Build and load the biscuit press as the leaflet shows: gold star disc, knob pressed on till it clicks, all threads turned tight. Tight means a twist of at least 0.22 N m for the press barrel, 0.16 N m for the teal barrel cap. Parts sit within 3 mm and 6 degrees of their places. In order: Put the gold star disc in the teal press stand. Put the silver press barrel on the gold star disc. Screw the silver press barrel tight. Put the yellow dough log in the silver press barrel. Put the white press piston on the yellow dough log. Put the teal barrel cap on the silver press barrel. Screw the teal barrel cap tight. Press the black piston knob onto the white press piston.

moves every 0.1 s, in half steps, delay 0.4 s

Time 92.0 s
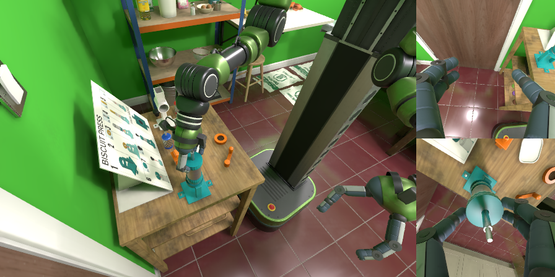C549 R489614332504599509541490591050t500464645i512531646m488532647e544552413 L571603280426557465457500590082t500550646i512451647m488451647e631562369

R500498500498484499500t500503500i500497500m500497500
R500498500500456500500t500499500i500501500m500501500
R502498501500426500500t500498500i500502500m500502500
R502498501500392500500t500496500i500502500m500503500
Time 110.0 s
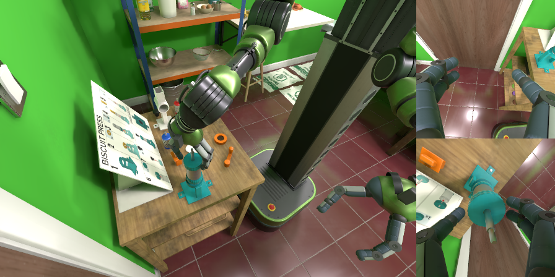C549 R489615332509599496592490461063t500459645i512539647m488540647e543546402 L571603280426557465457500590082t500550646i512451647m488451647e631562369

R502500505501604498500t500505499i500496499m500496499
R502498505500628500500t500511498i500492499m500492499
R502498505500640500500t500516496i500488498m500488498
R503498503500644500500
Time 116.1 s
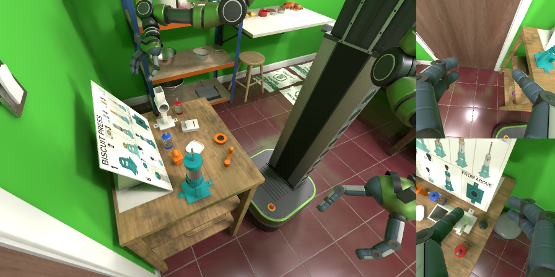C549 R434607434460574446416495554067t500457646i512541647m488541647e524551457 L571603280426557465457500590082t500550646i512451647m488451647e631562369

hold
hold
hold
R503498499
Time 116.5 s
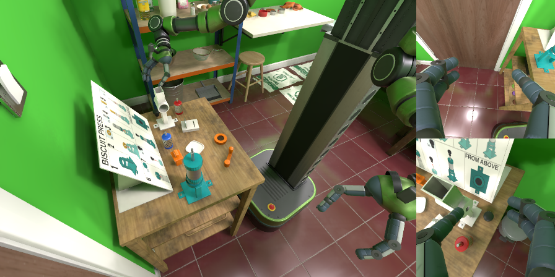C549 R440618439461570440416499554067t500457646i512541647m488541647e527552461 L571603280426557465457500590082t500550646i512451647m488451647e631562369

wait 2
R503498497
R503498497
R503498497
hold
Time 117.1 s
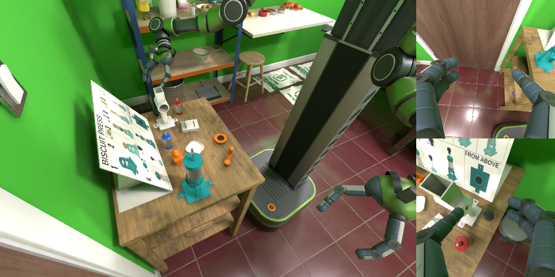C549 R441618439461570440416499554067t500457646i512541647m488541647e527552461 L571603280426557465457500590082t500550646i512451647m488451647e631562369

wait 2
R503502499 L502502501
R503512499e497512501 L502514501e500514500
R502528501e497530501 L502530501e500532500
R502546501e496546500 L503548499e501548498
R502562501e493552502 L503564499e501556498
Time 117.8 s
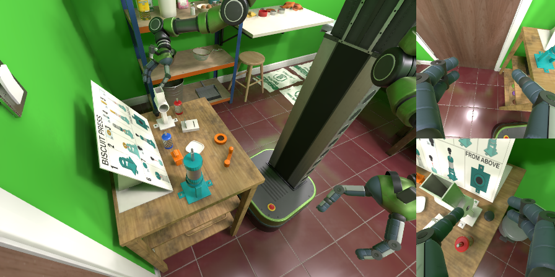C549 R441618438461570440416499554067t500457646i512541647m488541647e527552461 L571603280426557465457500590082t500550646i512451647m488451647e631562369

R502566501e493554502 L503566499e499558497
R502562501e496554500 L502564501e501558498
R503556499e497556501 L502558501e500558500
R503556499e497556501 L502556501e500558500
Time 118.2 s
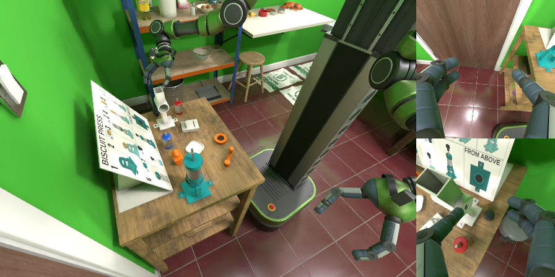C549 R441622438462570440416499554067t500457646i512541647m488541647e527555461 L571607280426557465457500590082t500550646i512451647m488451647e631566369

R503556499e497556501 L504556500e500558500
R503554499e498556499 L503556499e500558500
R502552501e498556499 L503554499e500558500
R502548501e500558500 L502550501e500558500
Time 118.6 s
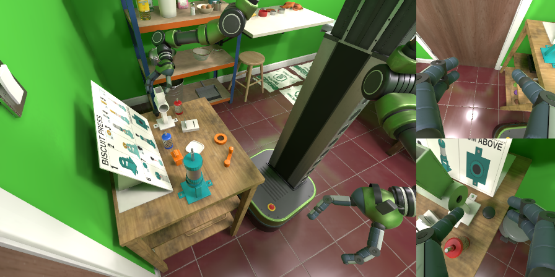C549 R441631439461570440416499554067t500457646i512541647m488541647e526564461 L571616280426557465457500590082t500550646i512451647m488451647e631575369

R504540501e504558500 L502540501e500556500
hold
hold
hold
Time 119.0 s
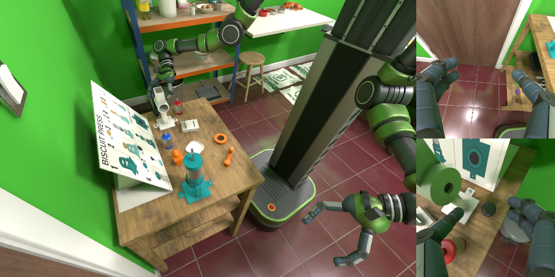C549 R441641438461570440416499554067t500457646i512541647m488541647e526573461 L571626280426557465457500590082t500550646i512451647m488451647e631584369

R503500499
L503502499
hold
hold
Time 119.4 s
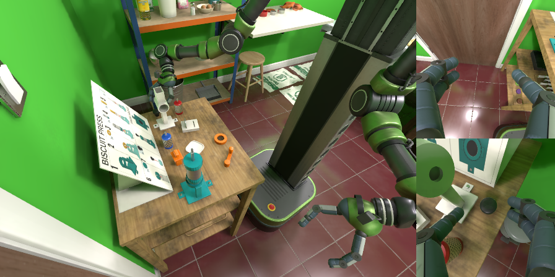C549 R441646439461570440416499554067t500457646i512541647m488541647e527580461 L571631280426557465457500590082t500550646i512451647m488451647e631590369

R496514494t500504500i500496500m500496500
R490528488499498497500t500505500i500495500m500495500
R485540484i500495500m500495500
R483542483t500505500i500495500m500495500 L502500501
R486540486t500505500i500495500m500495500
R492532488t500505500i500495500m500495500
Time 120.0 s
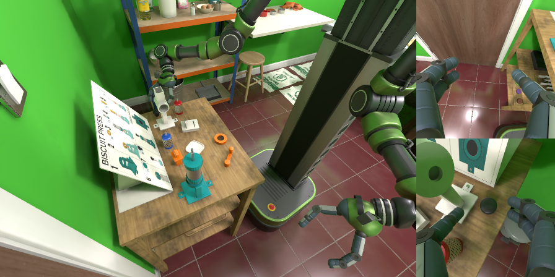C549 R441647438461570440416499554065t500458646i512541647m488541647e527580461 L571631280426557465457500590082t500550646i512451647m488451647e631591369

R496522492t500505500i500495500m500495500
R500514494t500506500i500495500m500495500
Rt500506500i500494500m500494500
Rt500506500i500494500m500494500
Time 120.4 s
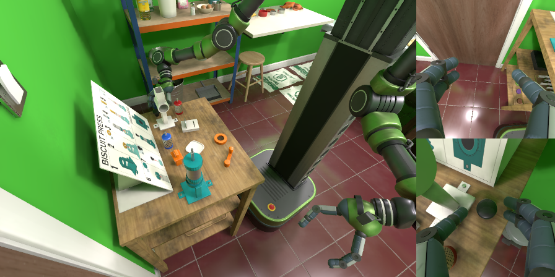C549 R438654436463570440415501553053t500464646i512534647m488534647e519575462 L571631280426557465457500590082t500550646i512451647m488451647e631591369

Rt500506500i500494500m500494500
Rt500506500i500494500m500494500
Rt500506500i500494500m500494500
Rt500501500i500499500m500494500
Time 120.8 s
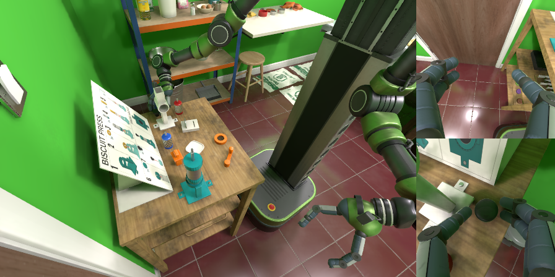C549 R437657435463571440415501553041t500471646i512529647m488529647e515572462 L571631280426557465457500590082t500550646i512451647m488451647e631591369

Rt500503499i500498499m500498499
Rt500517494i500487496m500489496
Rt500530486i500477491m500480491
Ri500477491m500480492
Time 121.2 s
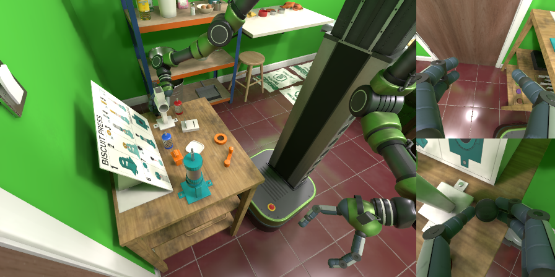C549 R437657435463571440415501553029t500477646i512523647m488522647e515572462 L571631280426557465457500590082t500550646i512451647m488451647e631591369

Ri500475490m500480492
Rt500526487i500474490m500479492
Rt500527487
Rt500528486i500473489m500478491
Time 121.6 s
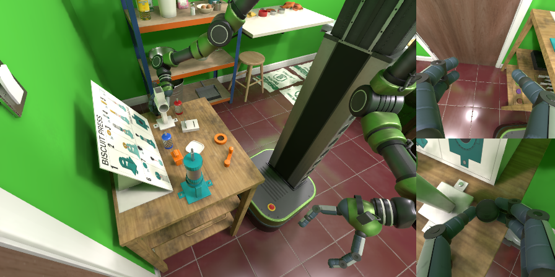C549 R437657435463571440415501553024t500480645i512522647m488519646e515572462 L571631280426557465457500590082t500550646i512451647m488451647e631591369

Rm500477491
R502496501t500529485i500472488
Rm500476490
Rt500530485i500471488
Rt500530484i500470487m500475489
Rt500531483
Rm500474489
Rt500532482i500469486
R502494501t500533482i500468486m500473488 L503496499
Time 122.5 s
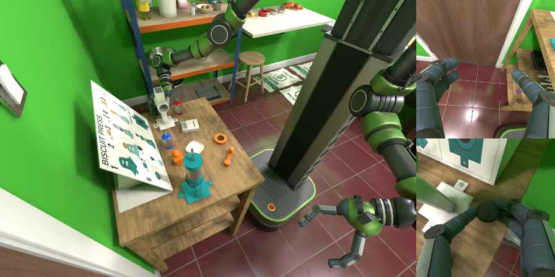C549 R437657435463571440415501553023t500481644i512522647m488519646e515572462 L571631280426557465457500590082t500550646i512451647m488451647e631591369

R502484501i500467485m500472487e497484501 L503486499e500486500
R502468501t500533481e497468501 L503468499e500470500
R503450499e500454500 L502450501e500454500
R504432500e510452497 L502434501e500446500
R504430500e510448497 L502432501e500442500
R504430500e507446498 L502432501e500440500
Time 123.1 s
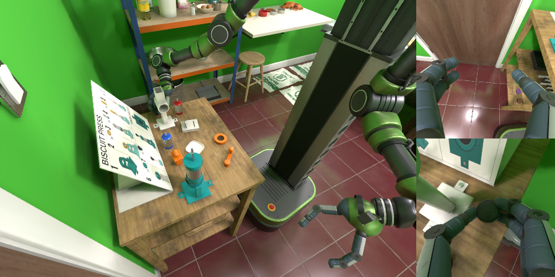C549 R437656435463571440415501553022t500481644i512522647m488519646e515572462 L571630280426557465457500590082t500550646i512451647m488451647e631590369

R504436500e500440500 L503440499e500440500
R503438499e497438501 L503440499e500440500
R502438501e498438499 L503440499e501440498
R502438501e496438500 L503440499e500442500
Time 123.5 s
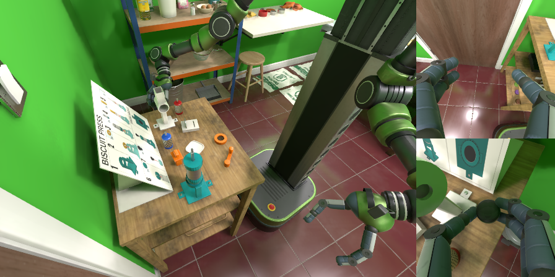C549 R437646435463571440415501553022t500481644i512522647m488519646e516565462 L571621280426557465457500590082t500550646i512451647m488451647e631583369

R502440501e496438500 L504442501e500442500
R503448499e489434502 L504450501e501442498
R503464499e484440503 L504466501e501452498
hold
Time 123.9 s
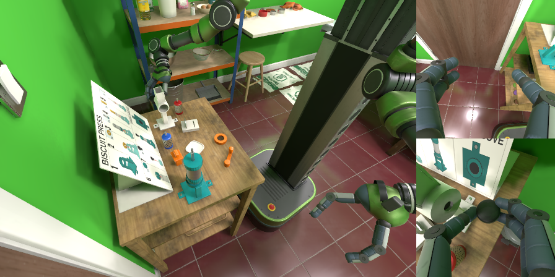C549 R437637435463571440415501553022t500481644i512522647m488519646e517556461 L571611280426557465457500590082t500550646i512451647m488451647e631573369

hold
R502494501
hold
hold
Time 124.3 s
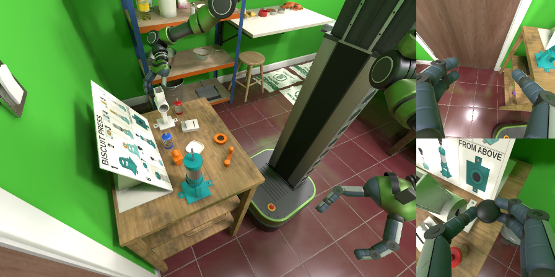C549 R437630435463571440415501553022t500481644i512522647m488519646e515546462 L571604280426557465457500590082t500550646i512451647m488451647e631564369

hold
R499474497 L482496513500506500500t500492500i500507500m500507500
R492450493501498503500 L460492528500514500500t500489500i500511500m500511500
R478418479502496507500 L429488546499524502500t500489500i500511500m500511500
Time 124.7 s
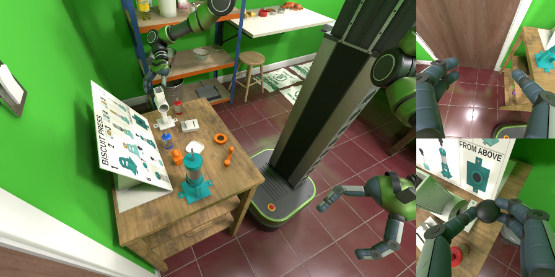C549 R437629435463571440415501553022t500481644i512522647m488519646e515544462 L571604280426557465457500590082t500550646i512451647m488451647e631563369

R465396463503494514500 L407484561499530502500t500488500i500512500m500512500
R453376444504492518500t500533482i500466484 L384482576499538502500t500488500i500512500m500512500
R449366425504490523500 L370480586499542502500t500496499i500504499m500504499
R447358412503488527500 L361478593500546504500t500483495i500514497m500514497
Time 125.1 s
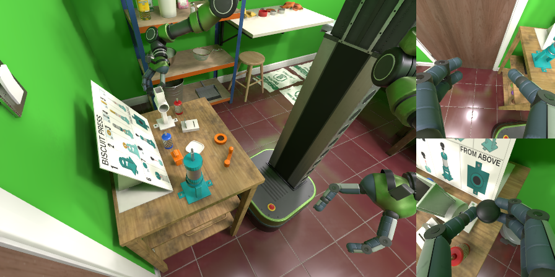C549 R436625434463571440415500553022t500481644i512522647m488519646e517546461 L567603283425558468461500592066t500542646i512459647m488459647e631563369

R453356403502488529500 L356478596500548504500t500495499i500504499m500504499
R461354398500488530500 L353476597500548504500t500484495i500513497m500513497
R471354395500488530500 L352476599501548503500t500505502i500498501m500498501
R483356391498488529500 L352476599501548503500
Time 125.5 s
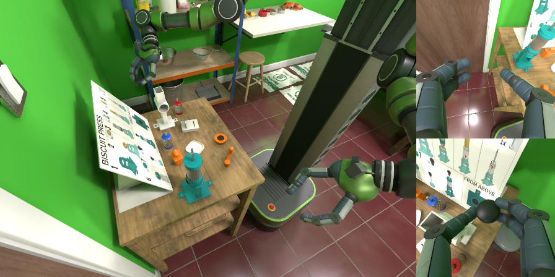C549 R430609428459569440414492550022t500481644i512522647m488519646e520548457 L552601293420557480476501597045t500531646i512469647m488469647e633563366

R497360388497486526500 L354478599501548503500
R519372379495486524500 L361486593501546503500
R541386372495484519500 L372494585501542503500
R569414368494482511500 L396508566501532503500
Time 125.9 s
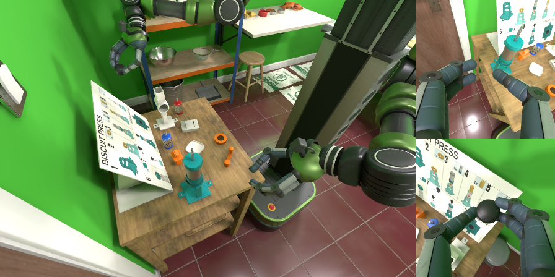C549 R422587412453563438413478544022t500481644i512522647m488519646e519548451 L529598308417556501501500600024t500519642i512479645m488479645e630564357

R593442366495482502500 L425520547501524503500
R613476374496482494500 L456520526
R629504384498482489500 L480512514
R638534398501482481500
